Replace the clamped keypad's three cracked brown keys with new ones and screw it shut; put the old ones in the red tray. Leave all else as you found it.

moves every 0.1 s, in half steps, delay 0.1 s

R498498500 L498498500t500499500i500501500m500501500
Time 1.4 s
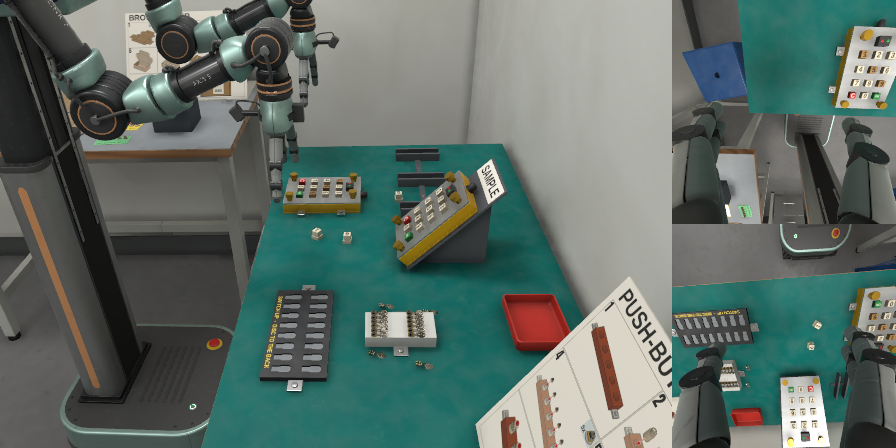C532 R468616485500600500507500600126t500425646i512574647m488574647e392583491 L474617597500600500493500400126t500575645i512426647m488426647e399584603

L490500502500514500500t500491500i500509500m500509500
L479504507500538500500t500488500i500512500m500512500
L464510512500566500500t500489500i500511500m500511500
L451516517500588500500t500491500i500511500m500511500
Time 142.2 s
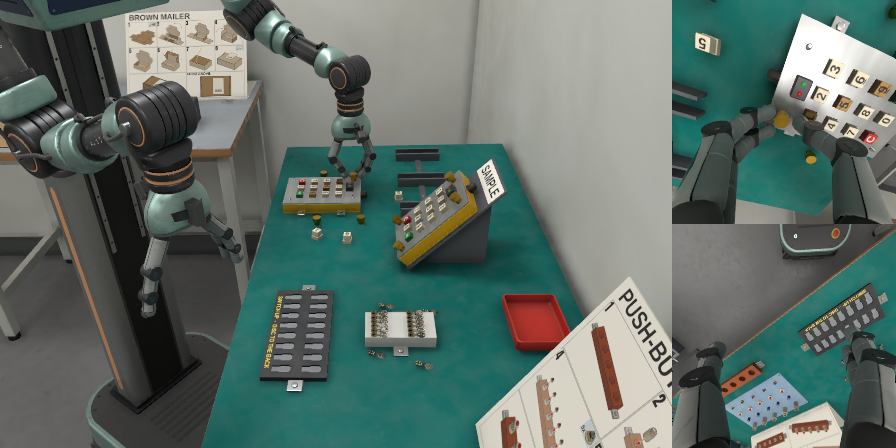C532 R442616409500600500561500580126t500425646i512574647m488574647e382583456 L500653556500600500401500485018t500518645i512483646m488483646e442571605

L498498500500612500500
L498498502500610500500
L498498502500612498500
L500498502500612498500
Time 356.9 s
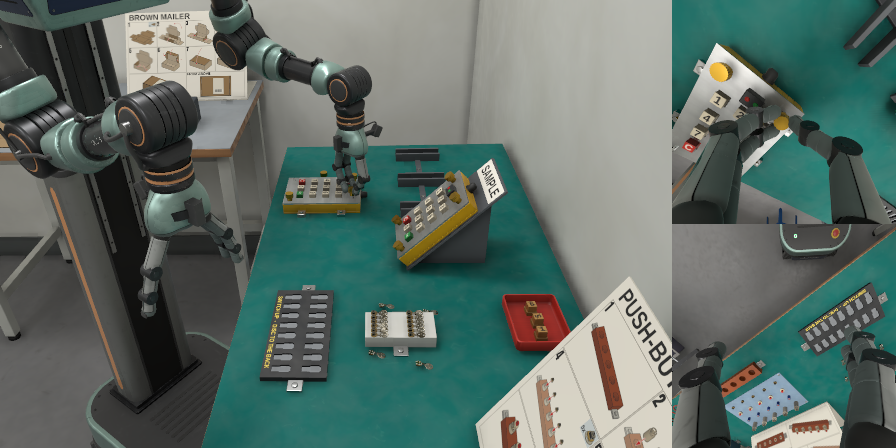C532 R442616409500600500561500579126t500425646i512574647m488574647e382583456 L500653536500600500556500417008t500513645i512488646m488488646e438583585

L498504500
L498502500
hold
hold
L496500499500546500500
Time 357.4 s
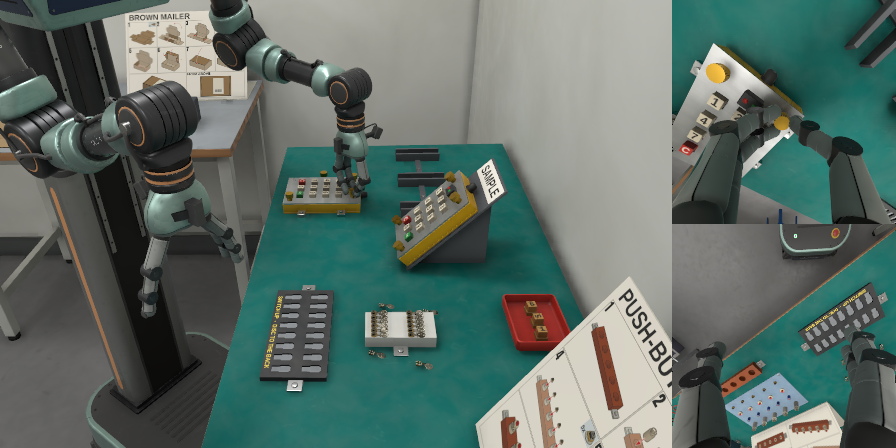C532 R442616409500600500561500579126t500425646i512574647m488574647e382583456 L500654535500600500556500417007t500513645i512489646m488489646e438583584

L496500499500594500500
L496500499500612500500
L496500499500610500500
L496500499500612500500
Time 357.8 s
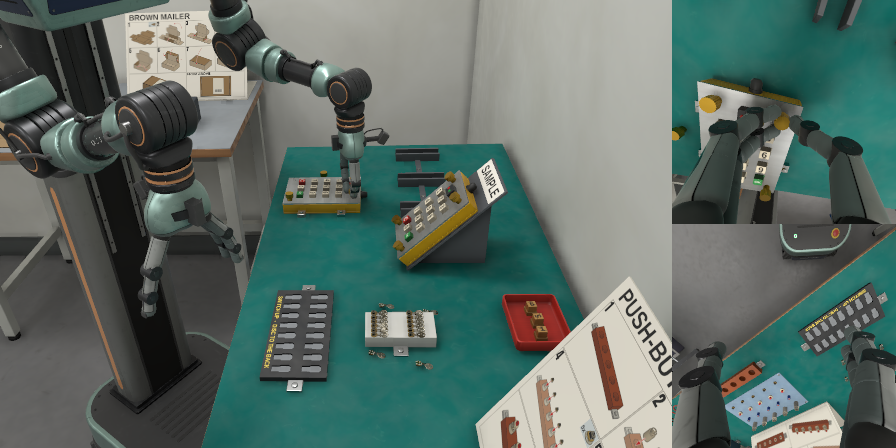C532 R442616409500600500561500579126t500425646i512574647m488574647e382583456 L500654535500600500504500400007t500513645i512489646m488489646e438583584

L496500501500614500500
L496500501500612500500
L496500501500612500500
L497500503500614500500
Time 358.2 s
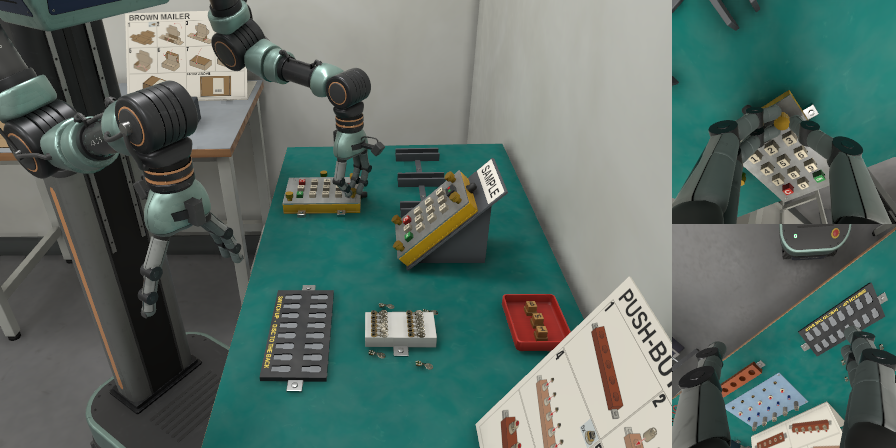C532 R442616409500600500561500579126t500425646i512574647m488574647e382583456 L499654536500600500429501430007t500513645i512489646m488489646e437583584

L497500503500614500500
L497500503500614500500
L498500502500614500500
L498500502500612500500
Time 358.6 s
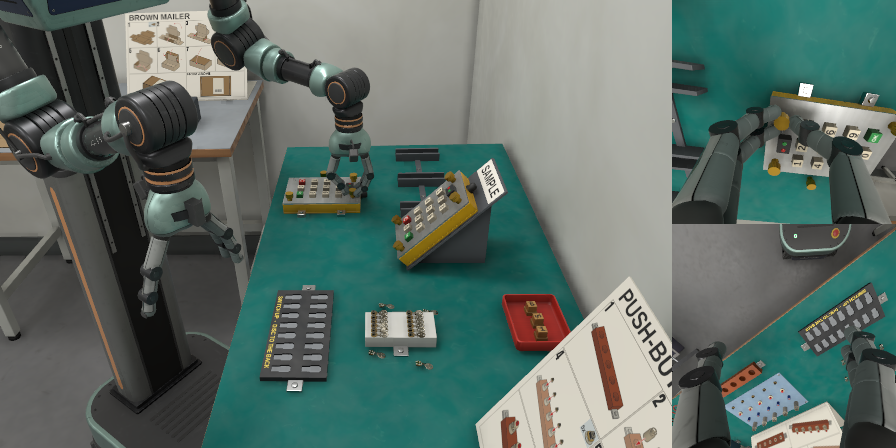C532 R442616409500600500561500579126t500425646i512574647m488574647e382583456 L499654536501600500400501506007t500513645i512489646m488489646e437583585

L498500502500614500500
L498500502500614502500
L500500502502610500500
L500500502500612500500
